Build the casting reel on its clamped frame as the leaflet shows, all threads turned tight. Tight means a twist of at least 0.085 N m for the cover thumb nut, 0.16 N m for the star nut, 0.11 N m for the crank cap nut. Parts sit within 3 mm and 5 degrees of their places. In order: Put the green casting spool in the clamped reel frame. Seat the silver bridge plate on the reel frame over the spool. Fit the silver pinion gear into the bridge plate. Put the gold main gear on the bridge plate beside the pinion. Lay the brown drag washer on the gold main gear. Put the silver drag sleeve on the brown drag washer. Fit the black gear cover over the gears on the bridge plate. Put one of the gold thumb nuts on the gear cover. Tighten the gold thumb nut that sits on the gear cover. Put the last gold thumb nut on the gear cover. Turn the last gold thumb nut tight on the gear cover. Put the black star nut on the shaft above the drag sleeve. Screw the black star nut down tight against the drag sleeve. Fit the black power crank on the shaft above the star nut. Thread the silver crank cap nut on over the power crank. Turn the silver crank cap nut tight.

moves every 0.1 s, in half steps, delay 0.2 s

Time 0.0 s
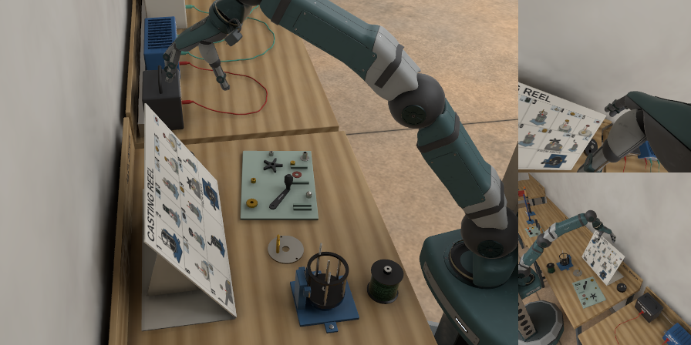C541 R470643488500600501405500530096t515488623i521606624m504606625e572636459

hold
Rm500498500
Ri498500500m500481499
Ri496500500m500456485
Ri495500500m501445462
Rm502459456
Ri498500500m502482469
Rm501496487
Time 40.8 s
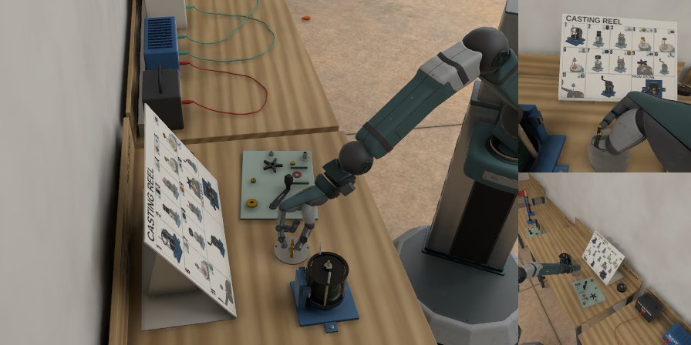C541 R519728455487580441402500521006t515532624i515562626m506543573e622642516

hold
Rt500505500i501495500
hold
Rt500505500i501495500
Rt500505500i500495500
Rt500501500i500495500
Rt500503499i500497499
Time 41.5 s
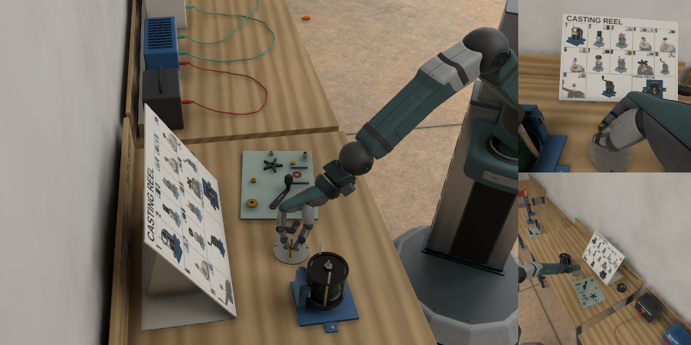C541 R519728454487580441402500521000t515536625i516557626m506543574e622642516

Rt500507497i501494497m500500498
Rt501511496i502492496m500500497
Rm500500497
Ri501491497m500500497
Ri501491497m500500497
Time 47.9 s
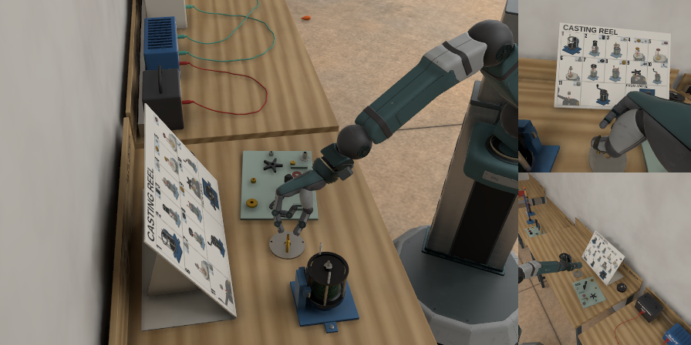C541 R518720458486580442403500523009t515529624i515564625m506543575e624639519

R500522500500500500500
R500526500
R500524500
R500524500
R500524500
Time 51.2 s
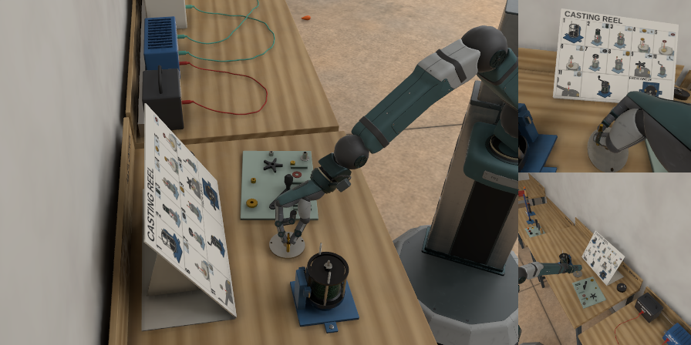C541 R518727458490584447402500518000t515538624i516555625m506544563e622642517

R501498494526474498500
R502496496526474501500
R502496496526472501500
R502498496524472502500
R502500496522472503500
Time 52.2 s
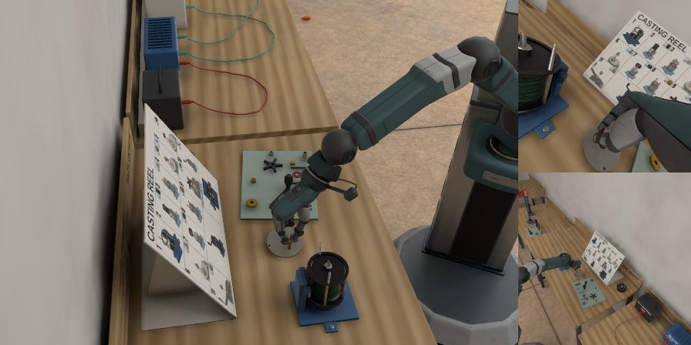C541 R519727458503599490405500468000t515538624i516555625m506545563e618646514

R504500499520470510500t502510497i502491497m500501499
R506500498518470511500t501506498i500495498
R506498498517470512500t501504499i500496499m500500501
R506500498517470512500
R507500500518470514500m500499502
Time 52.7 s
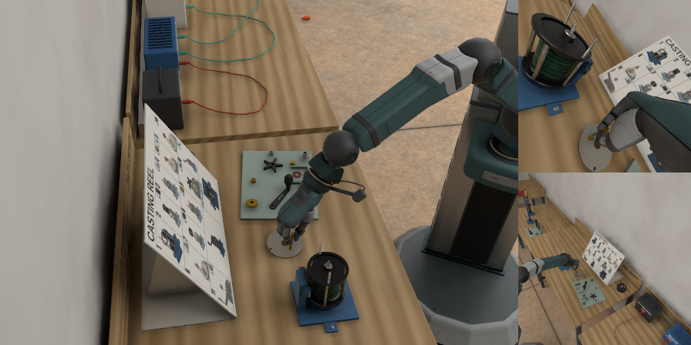C541 R520727458494600508418500442000t516538624i516555625m506545563e619647513

R507500500516472515500i501495498
R506500501515472516500
R506500501514472519500
R508500501514472519500
R508500501514474519500
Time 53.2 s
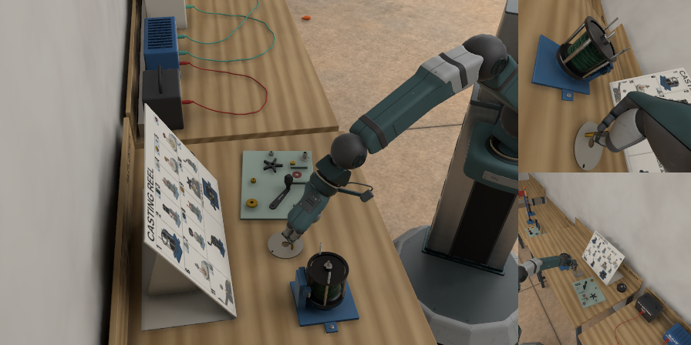C541 R521727459476595519437500422000t516537624i516555625m507544565e621644513

R507502502514476522500t499504499
R507504502512476523500t499504499i500496499
R507502502511480522500t499501501i500500501m500499510
R503500500507488512500
R500502500t500502501i500498501
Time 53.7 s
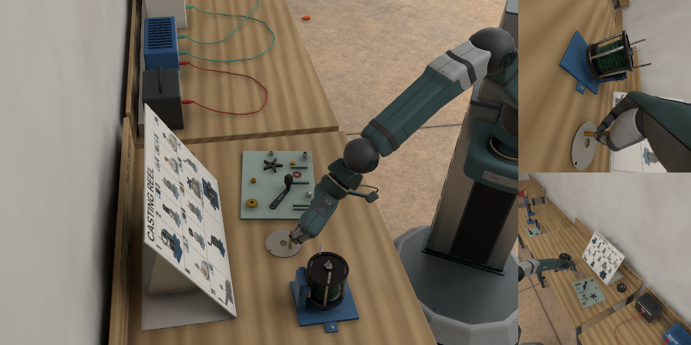C541 R522727459454586523456500410000t516541623i517552624m507544565e624641514

Rt500501500i500499500
Rt500507498i501493498m500500498
R500500500500500500500
Rt500501499i500499499
Rt500493500i499508500m500500501
Rt500489500i498514501
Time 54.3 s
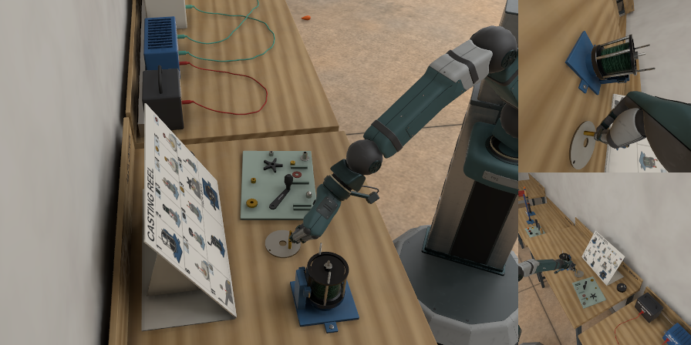C541 R522727459448583523460500408000t515541624i517552626m507543572e625640514

Rt500490500i499511500m500500502
hold
hold
hold
hold
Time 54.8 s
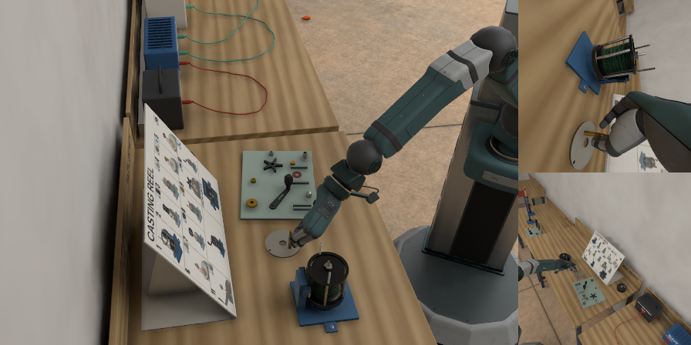C541 R522727459448583523460500408008t515530624i515564625m507543574e625640514

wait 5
R494502502
R488502504500502500500
R490502503
hold
R500500500
hold
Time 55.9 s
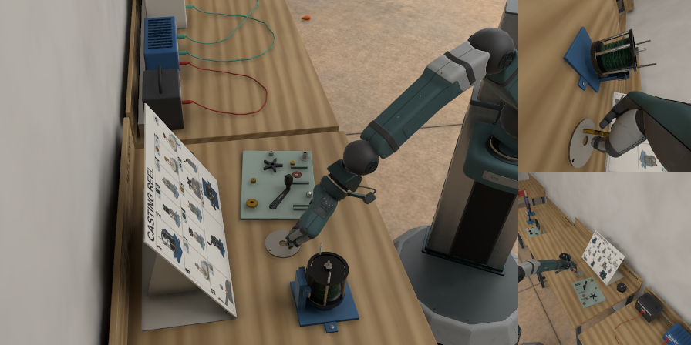C541 R520728460449583523460500409009t515530624i515564625m507543574e624641514

hold
R500498500496506495500
R497498500494512489500
R496498501490516483500
R496498501489520478500
R496498501487524480500
R496498501486526481500
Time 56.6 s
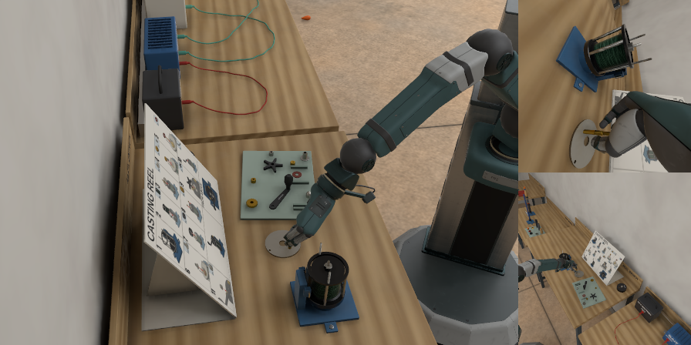C541 R520728460457587523453500412009t515530624i515564625m507543574e623642514

R494496502486526481500
R494498502486528481500
R496500501484528482500
R497500502484528485500
R497498502485528486500
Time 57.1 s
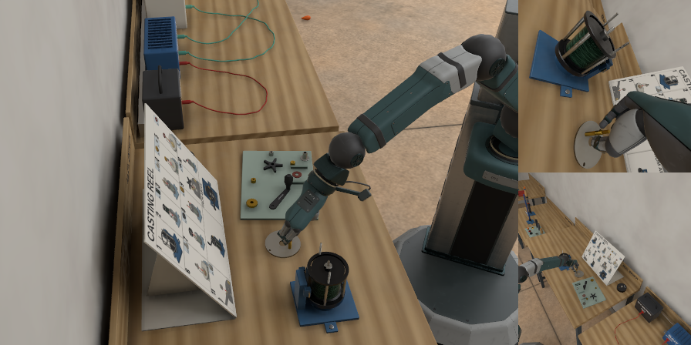C541 R520727460477596519435500424009t515530624i515564625m507543574e620645513

R497500502483528488500
R497500502483528488500
R498498504482530489500
R496498505481530491500
R499500506481528491500
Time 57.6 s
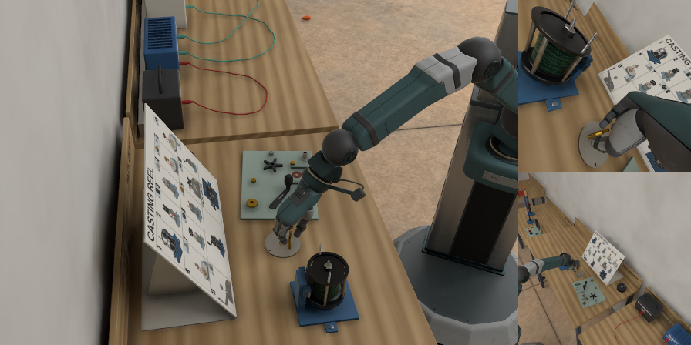C541 R519728460496600506416500446009t515530624i515564625m507543574e618646514

R499500506481528491500
R498500504480528493500
R499502506479528495500
R499500506479528495500
R501500504479528495500
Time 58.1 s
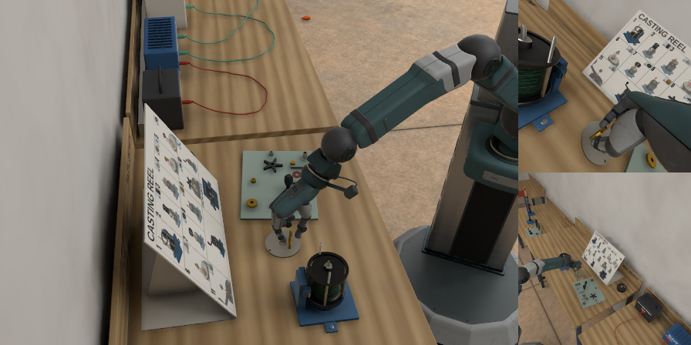C541 R519727460504599488404500472009t515530624i515564625m507543574e619645515

R501500504478528497500
R502502506476528498500
R502502506476526501500
R501502504474524502500
R502502503474524502500
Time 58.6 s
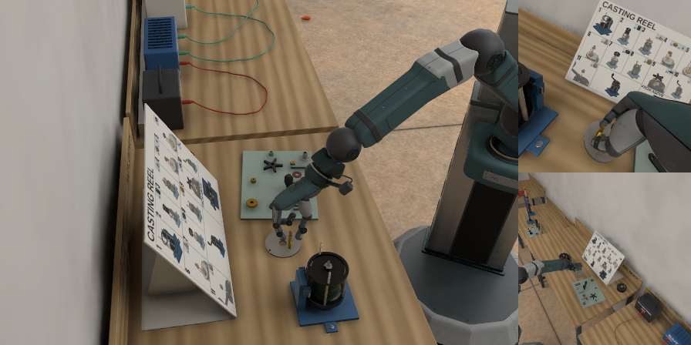C541 R519728461501594466400500498009t515530624i515564625m507543574e621643517

R504502505475522503500
R502502506476520505500
R501502504481516504500
R501502502487510502500
R501500502493506500500
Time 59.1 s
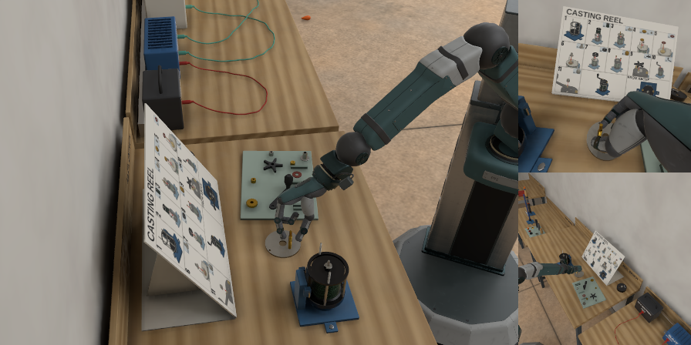C541 R519728461489583446402499520009t515530624i515564625m507543574e623640518

hold
R500500500
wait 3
Rt500505500i500496500
hold
Ri500496500
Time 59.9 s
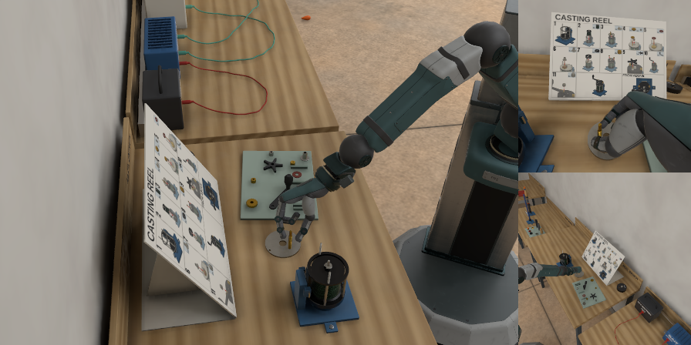C541 R519728461485580441403500525009t515530624i515564625m507543574e623640519

Rt500504500i500496500
Rt500503500i500496500
Rt500504500i501495500
Rt500504500i501495500
Rt500499500i500499500
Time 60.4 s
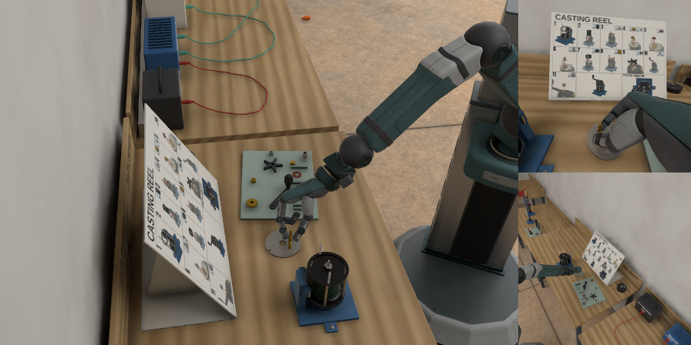C541 R519728461485580441403500525000t515536624i516558625m507543574e623640519

Rt500504498i500496498m500500499
Rt501508497i501492497m500500497
Rt501509497
Ri501492497m500500497
Rm500500497
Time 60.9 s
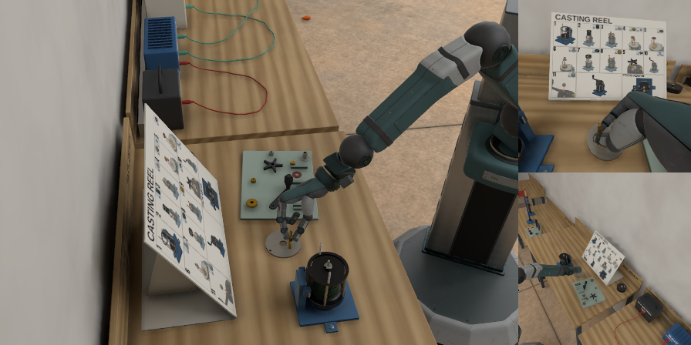C541 R519728461485580441403500525000t515538624i516556625m507543573e623640519

Rm500500497
Rm500500497
R500498500t501512496i502490496m500500497
R500496500i502489496m500500497
R500496500503498500500m500500497
R499496498509492498500m500500497
R499496498518488497500
